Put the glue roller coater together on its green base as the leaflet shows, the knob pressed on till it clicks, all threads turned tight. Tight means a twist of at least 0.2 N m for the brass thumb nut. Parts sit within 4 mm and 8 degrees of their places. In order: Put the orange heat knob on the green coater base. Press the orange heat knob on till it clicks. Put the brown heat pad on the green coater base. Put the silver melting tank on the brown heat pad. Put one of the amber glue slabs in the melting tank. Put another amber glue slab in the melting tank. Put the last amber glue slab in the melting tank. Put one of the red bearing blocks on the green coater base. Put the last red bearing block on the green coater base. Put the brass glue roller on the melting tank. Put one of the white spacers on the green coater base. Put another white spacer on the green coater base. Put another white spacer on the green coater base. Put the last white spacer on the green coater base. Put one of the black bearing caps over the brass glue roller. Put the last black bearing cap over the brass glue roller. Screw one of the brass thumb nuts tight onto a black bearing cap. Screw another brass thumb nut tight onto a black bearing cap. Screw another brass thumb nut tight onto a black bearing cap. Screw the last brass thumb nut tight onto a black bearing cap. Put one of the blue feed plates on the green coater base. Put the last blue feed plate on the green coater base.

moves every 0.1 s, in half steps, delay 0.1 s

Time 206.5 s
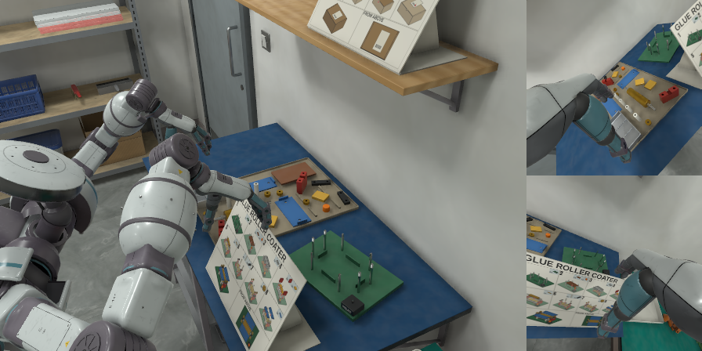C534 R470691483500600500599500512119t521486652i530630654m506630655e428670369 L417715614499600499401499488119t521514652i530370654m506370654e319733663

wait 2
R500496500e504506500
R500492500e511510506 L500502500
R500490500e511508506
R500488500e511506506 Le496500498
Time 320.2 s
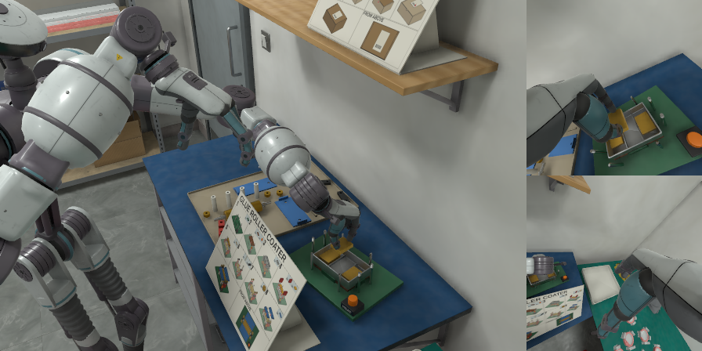C534 R468620455500600501593500464119t521486652i530630654m506630655e378622388 L545745523500600501421501438018t521468653i523416655m509445580e465670605

hold
hold
hold
L500500500
L500506500
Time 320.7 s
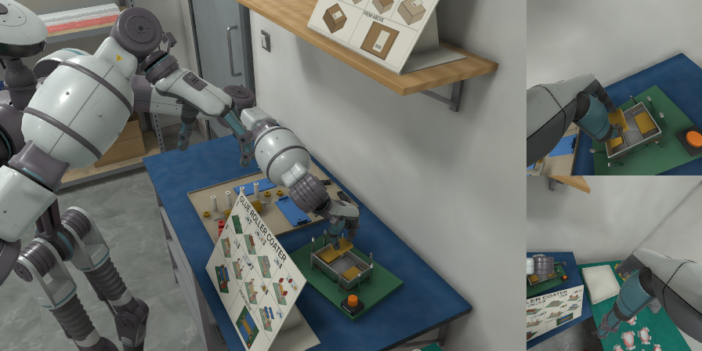C534 R468620455500600501593500464119t521486652i530630654m506630655e378622388 L544745523500600501421501438018t521468653i523416655m509445580e465670605

L498524500496500496500
L498544500492498494500
L500560500e492526500
L502560500e494522492
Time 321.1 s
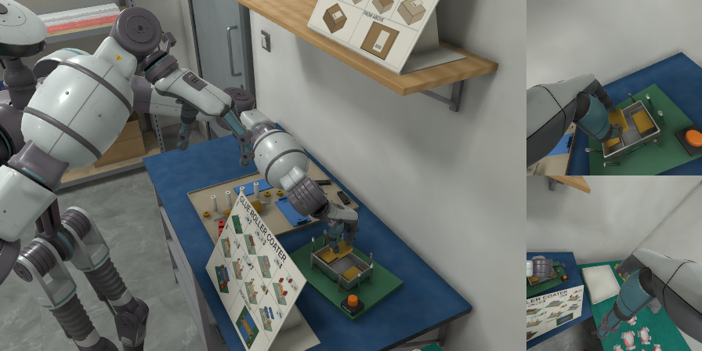C534 R468620455500600501593500464119t521486652i530630654m506630655e378622388 L544750523502600498422501438018t521468653i523416655m509445580e464673605

L500554500e494520490
L498540500
L500518500
hold
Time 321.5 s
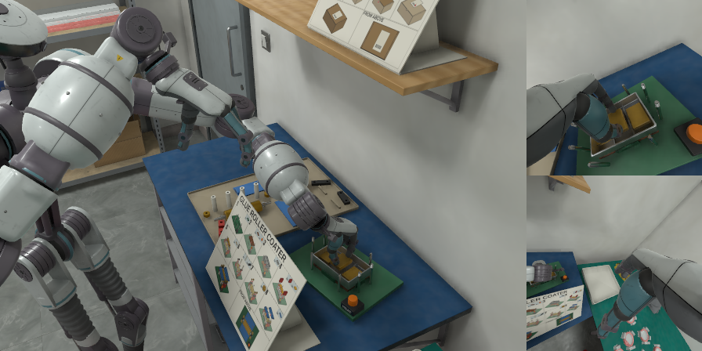C534 R468620455500600501593500464119t521486652i530630654m506630655e378622388 L544762523503600498422501438018t521468653i523416655m509445580e463678603

hold
hold
L500502500
L500504500
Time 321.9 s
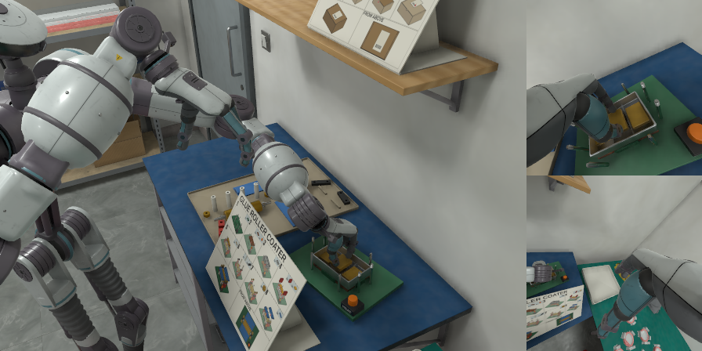C534 R468620455500600501593500464119t521486652i530630654m506630655e378622388 L544762523503600498422501438018t521468653i523416655m509445580e463678603

L500508500
L500510500
L500508500
L500508500
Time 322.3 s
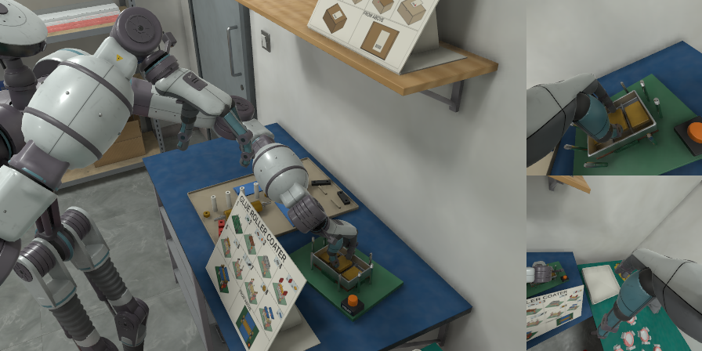C534 R468620455500600501593500464119t521486652i530630654m506630655e378622388 L544764523503600498422501438018t521468653i523416655m509445580e463679603

L500508500
L498510500
L500508500
L500504500
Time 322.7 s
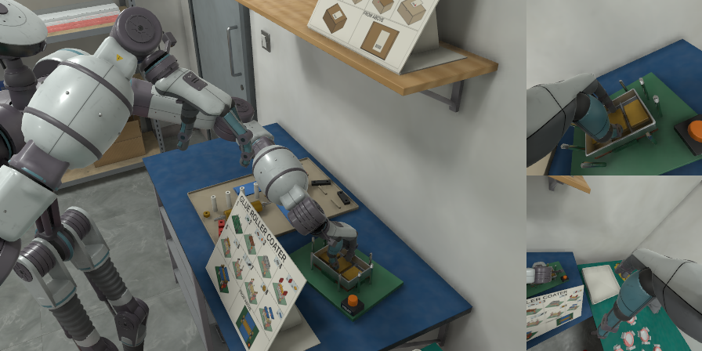C534 R468620455500600501593500464119t521486652i530630654m506630655e378622388 L544766523503600498422501438018t521468653i523416655m509445580e463680602

L500500500
hold
hold
hold
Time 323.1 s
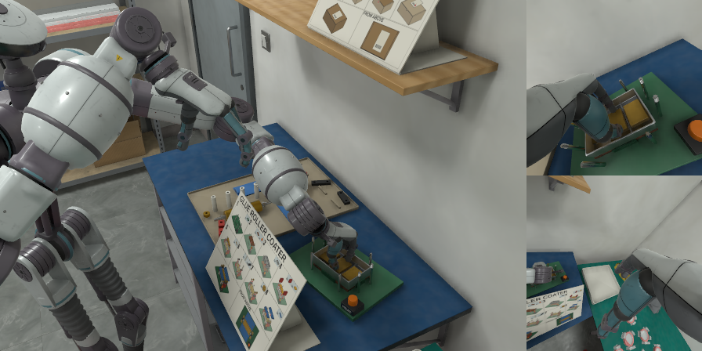C534 R468620455500600501593500464119t521486652i530630654m506630655e378622388 L544766523503600498422501438018t521468653i523416655m509445580e463680602

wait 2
Lt502485496i502515496
Lt501492498i501508498m500500505
Lt501500499i500501499m500499509
Lt500503500i499497500m500498509
Lm500501508
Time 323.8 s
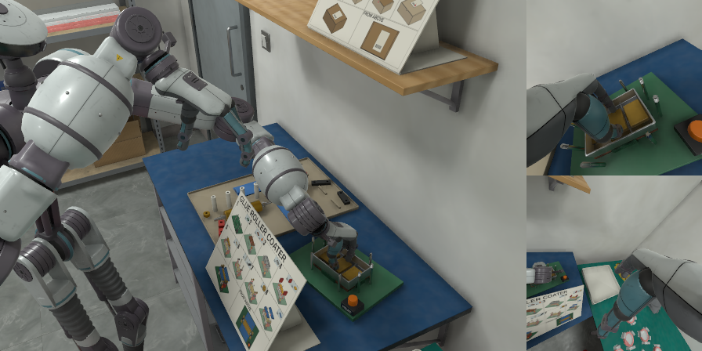C534 R468620455500600501593500464119t521486652i530630654m506630655e378622388 L544766523503600498422501438018t521469653i523416655m509445584e463680602

Li500497500
Li500499500m500501503
hold
L500492500
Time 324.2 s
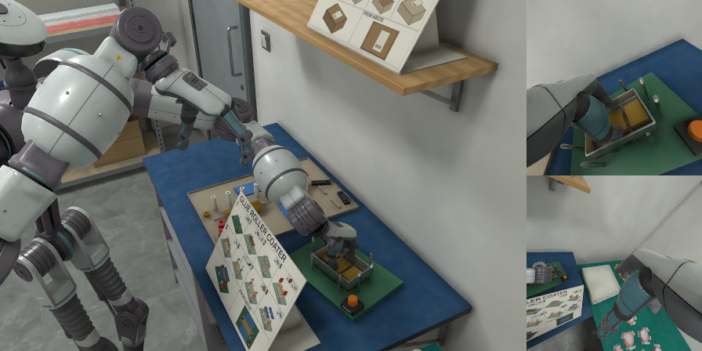C534 R468620455500600501593500464119t521486652i530630654m506630655e378622388 L544766523503600498422501438022t521471653i522412655m509446593e463680602

L500476500
L500458500
L500442500
L500436502
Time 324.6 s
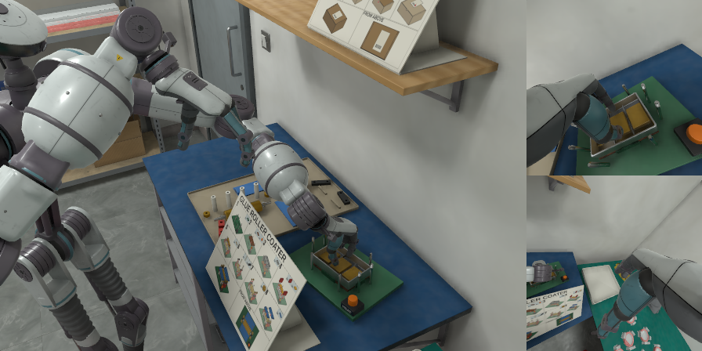C534 R468620455500600501593500464119t521486652i530630654m506630655e378622388 L544759523503600498422501438022t521471653i522412655m509446593e463678604

L500438502e508468512
L500454500
L502476498
L500498500
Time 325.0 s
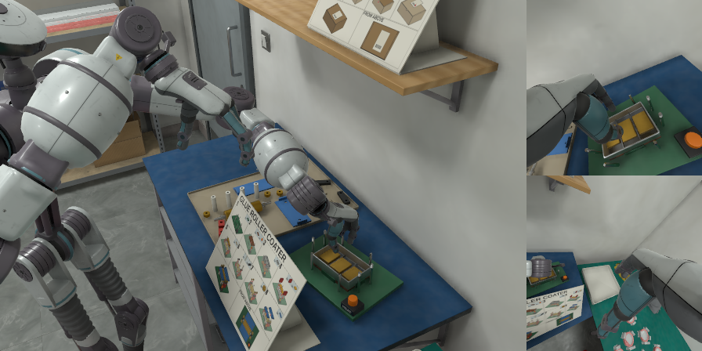C534 R468619455500600501593500464119t521486652i530630654m506630655e378622388 L544747523503600497422501438022t521471653i522412655m509446593e464672606

hold
hold
hold
hold
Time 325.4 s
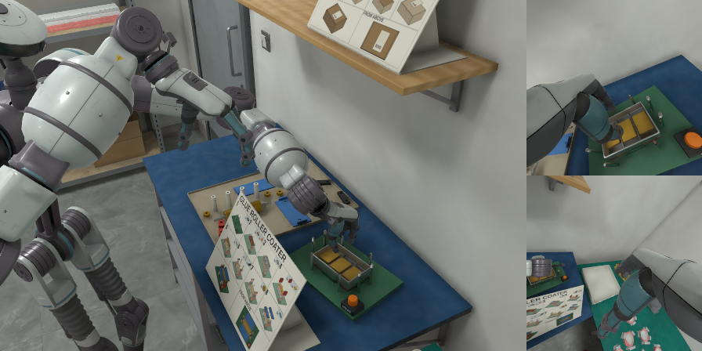C534 R468620455500600501593500464119t521486652i530630654m506630655e378622388 L545748523503600498422501438022t521471653i522412655m509446593e464672606

hold
L500500502
hold
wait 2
L494500524500498500500t500503500i499498500
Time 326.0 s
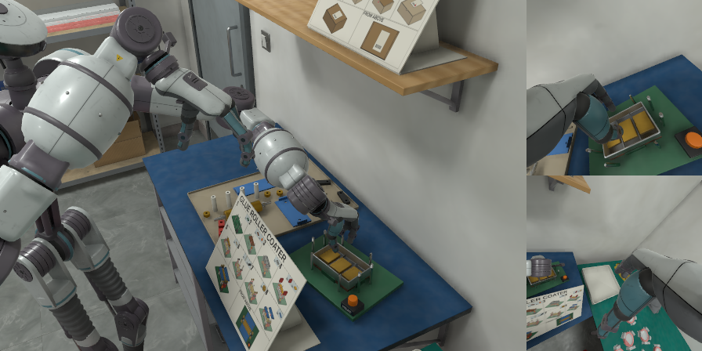C534 R468620455500600501593500464119t521486652i530630654m506630655e378622388 L544748523503600498422501438022t521471653i522412655m509446593e464672607

L488500554500494502500t500507500i499494500
L481500586500490502500t500510500i499491500
L477500608500488502500t500511500i499489500e479488588
L475500622500486502500t501511500i500489500e473484598
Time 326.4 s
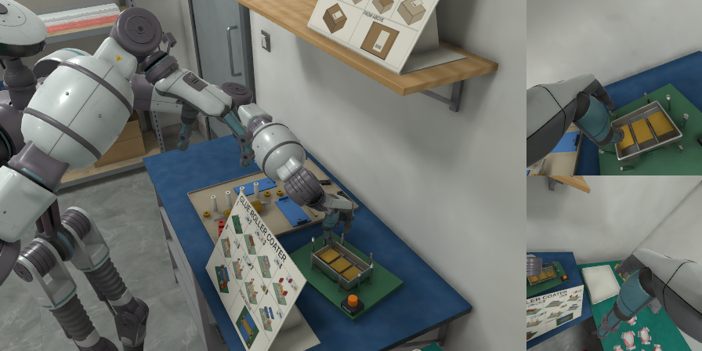C534 R468620455500600501593500464119t521486652i530630654m506630655e378622388 L541748537503600498425501433034t521479653i521405655m509445593e462672616

L473498624500482502500t500511500i500489500e467486596
L471500626500480502500t500511500i500490500e463488592
L473500624500480502500t500509500i500491500e461484588
L473500626502480502500t500506500e459484584
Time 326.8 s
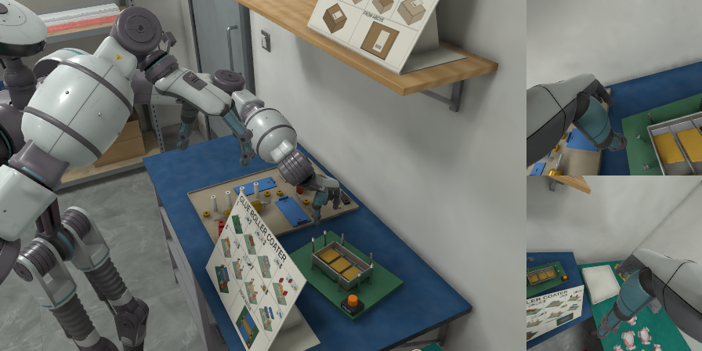C534 R468620455500600501593500464119t521486652i530630654m506630655e378622388 L535747564503600498435500424055t521493653i521390655m509445593e455669637

L473500626502480502500e457482580
L473500626502480504500e453480578
L473500626500480504500e451478574
L473500626500480502500e449476570
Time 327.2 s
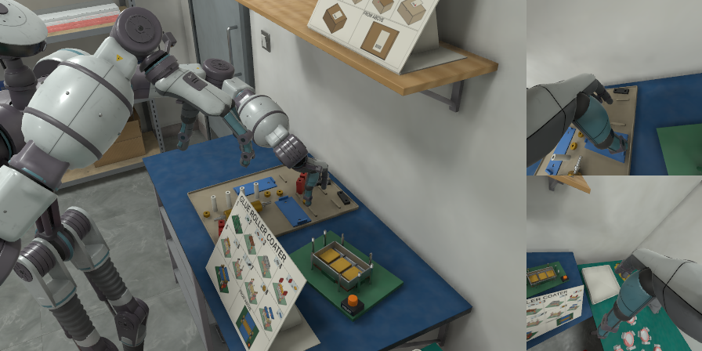C534 R468620455500600501593500464119t521486652i530630654m506630655e378622388 L529748592501600499447500415061t521497653i521387655m509445593e445665655

L473500624502480502500e450474566
L473500622502482502500e450474562
L475502618502484502500e452474556
L479504606502486502500
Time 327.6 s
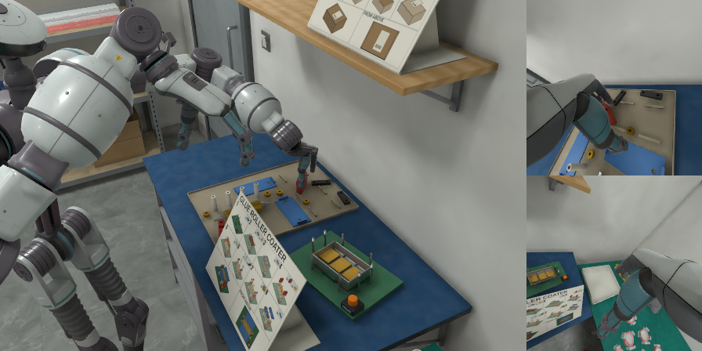C534 R468620455500600501593500464119t521486652i530630654m506630655e378622388 L523748619501600499459500409061t521498653i521387655m509445593e434660670

L481506592502488502500
L483514574500492502500
L488518558500494500500
L492520538
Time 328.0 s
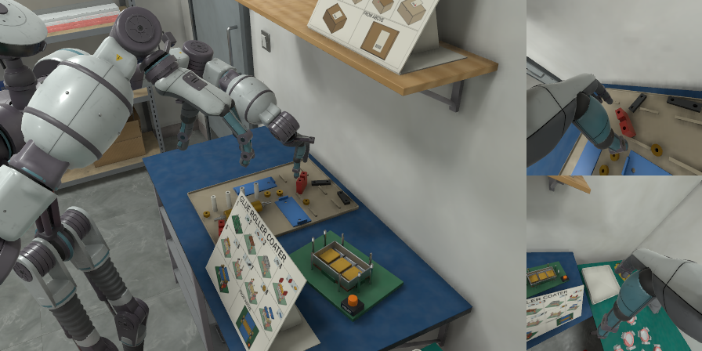C534 R468620455500600501593500464119t521486652i530630654m506630655e378622388 L519750637500600500467499406061t521498653i521387655m509445593e425655678

L496520518
L500514506
hold
L500500500
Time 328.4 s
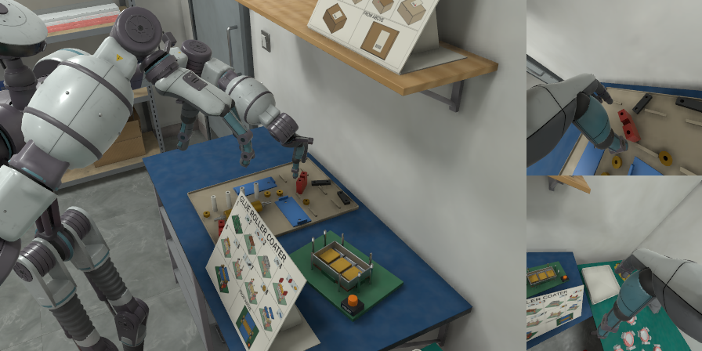C534 R468620455500600501593500464119t521486652i530630654m506630655e378622388 L518753641500600500468500405061t521498653i521387655m509445593e423655680

hold
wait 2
L502506498
L504512498
L504516498500502500500
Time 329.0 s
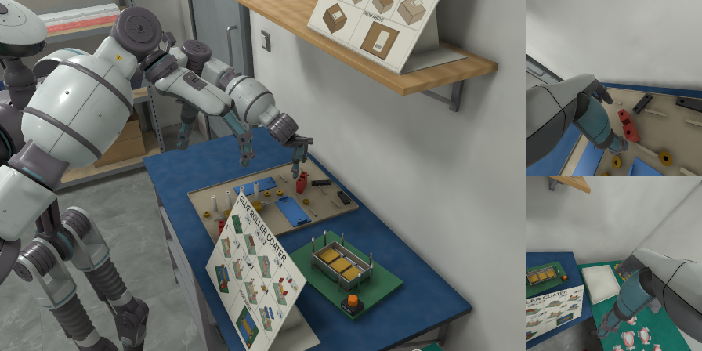C534 R468620455500600501593500464119t521486652i530630654m506630655e378622388 L518754641500600500468500405061t521498653i521387655m509445593e424656680

L506520496
L506532496500502500500
L504542496500502500500
L502540498
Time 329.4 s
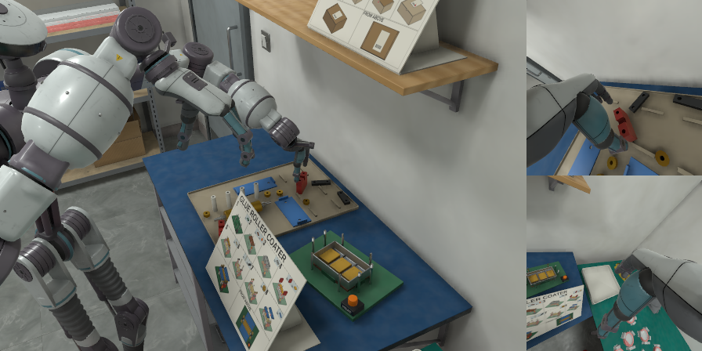C534 R468620455500600501593500464119t521486652i530630654m506630655e378622388 L519758640500600500466500406061t521498653i521387655m509445593e425658678

L502532500
L500520498
hold
hold
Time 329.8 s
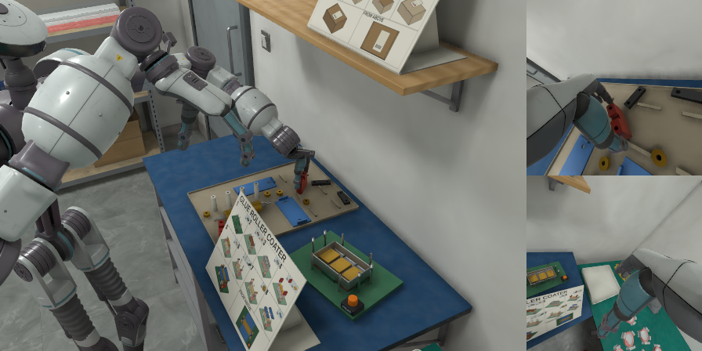C534 R468620455500600501593500464119t521486652i530630654m506630655e378622388 L519766640500600500466500406061t521498653i521387655m509445593e426661676

hold
Lt500498500
Lt500495500i500504500
Lt500492500i500507500
Lt500490500i500510500
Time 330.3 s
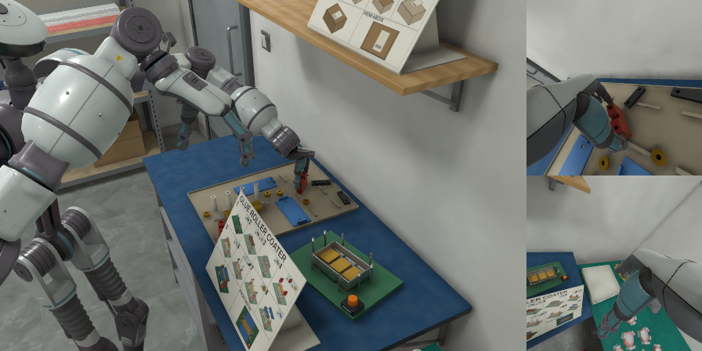C534 R468620455500600501593500464119t521486652i530630654m506630655e378622388 L519766640500600500466500406057t521494653i521389655m509445593e426661676

Lt500496500i500510500
Lt500495500i500504500m500500499
Lt501487500i502511500m500500496
Lt501477498i502519499
Lt501477498i502521498m500500496
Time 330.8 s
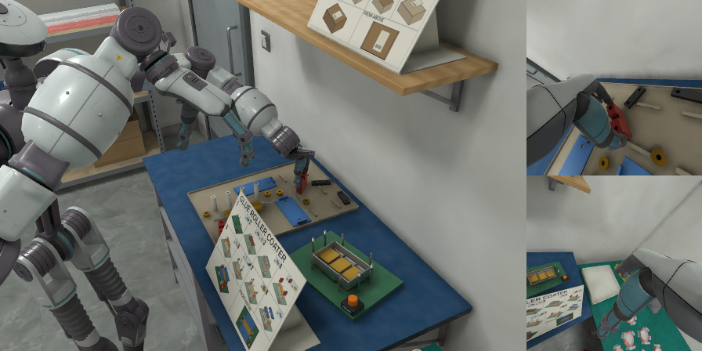C534 R468620455500600501593500464119t521486652i530630654m506630655e378622388 L519766640500600500466500406047t521488653i521396655m509445591e426661676

Lt501475497i502524497m500500496
Lm500500496
Lm500500496
Lm500500496
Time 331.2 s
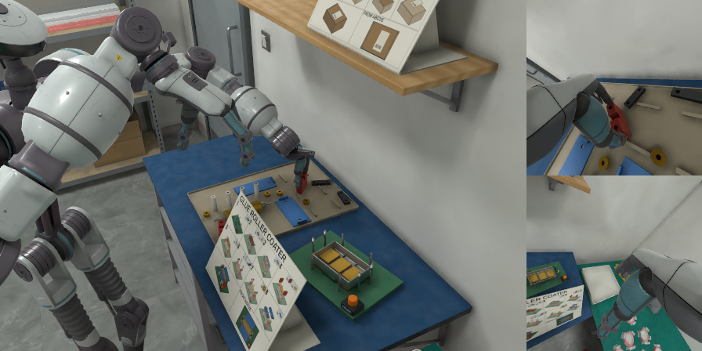C534 R468620455500600501593500464119t521486652i530630654m506630655e378622388 L519766640500600500466500406045t521487653i521397655m509445586e426661676

L500496500
L500472500m500500496
L500444500e492474512
L500422500e490466516
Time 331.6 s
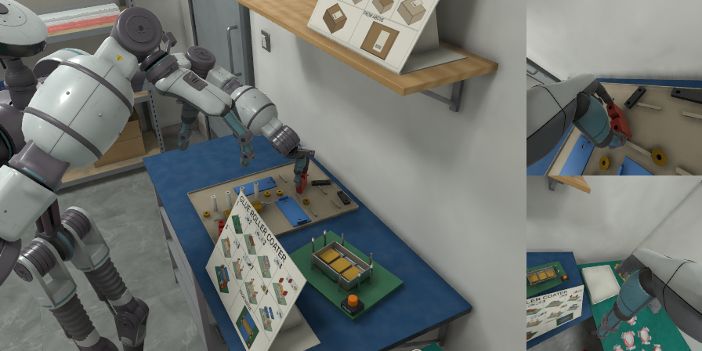C534 R468620455500600501593500464119t521486652i530630654m506630655e378622388 L519764640500600500466500406045t521487653i521397655m509445581e426660677

L498410498e488468516
L500406492t502475497m500499499e490472514
L506404480500502500500
L512424454502504502500
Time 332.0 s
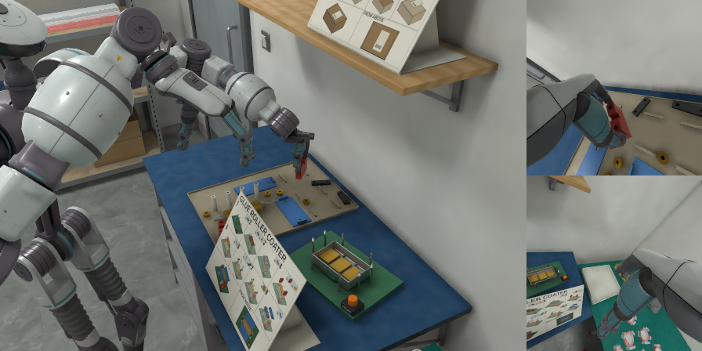C534 R468619455500600501593500464119t521486652i530630654m506630655e378622388 L520745639500600500466500406046t521487653i521397655m509445579e423653680

L523446426502508502500
L531472398500510500500
L535490380500512500500
L535500372500514500500e567526428
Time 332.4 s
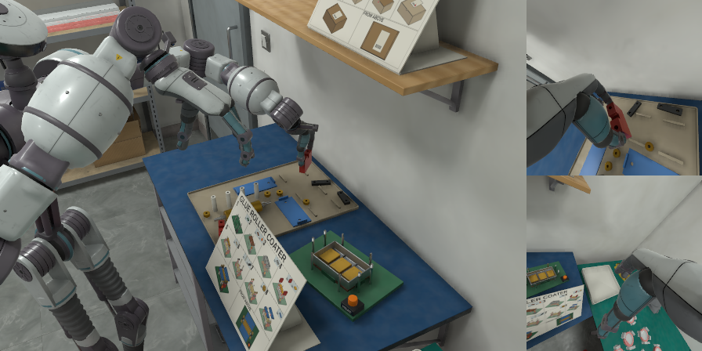C534 R468620455500600501593500464119t521486652i530630654m506630655e378622388 L524733625500600500461500408046t521487653i521397655m509444578e429654675

L535500372500516500500e567522424
L535498372500516500500e563520420
L533502374500516500500e561522416
L537496372500516498500e555518414
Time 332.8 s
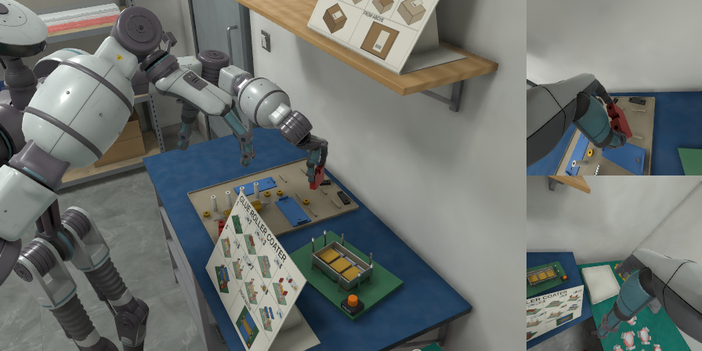C534 R468620455500600501593500464119t521486652i530630654m506630655e378622388 L532733597499600501451500413046t521487653i521397655m509444578e444659659

L535500372500518500500e553518410
L533500372500518500500e549516408
L535500374500516498500e545512406
L535498374498516498500e541510402
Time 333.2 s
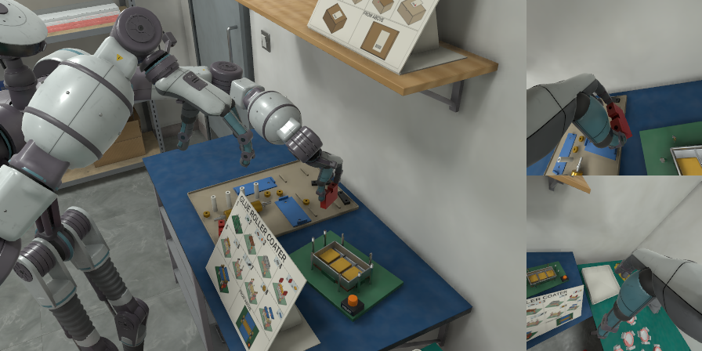C534 R468620455500600501593500464119t521486652i530630654m506630655e378622388 L540733570499600501440500420046t521487653i521397655m509444578e456663639

L533498374498516500500e537508398
L533498372500518498500e533506394
L535500372500516498500e529504390
L535500376500514498500e523502390
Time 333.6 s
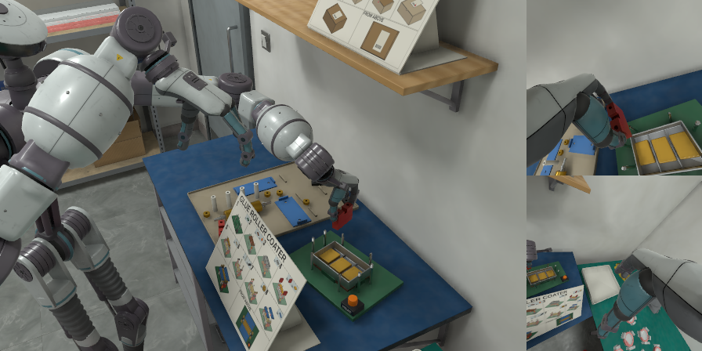C534 R468620455500600501593500464119t521486652i530630654m506630655e378622388 L548733542499600501431500428046t521487653i521397655m509444578e464665617

L533500382498514498500e517502390
L531498392498512498500e511500398
L525500408500510498500e505498408
L519512428500508498500e501504424
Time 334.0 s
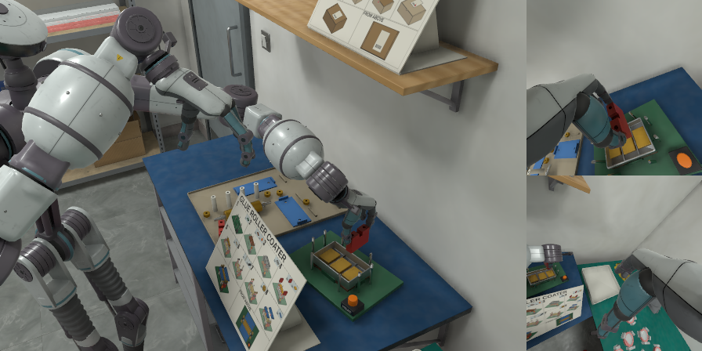C534 R468620455500600501593500464119t521486652i530630654m506630655e378622388 L555733516499600501424500435046t521487653i521397655m509444578e468665592

L516516446
L510522472498502498500
L504526490
L500516502
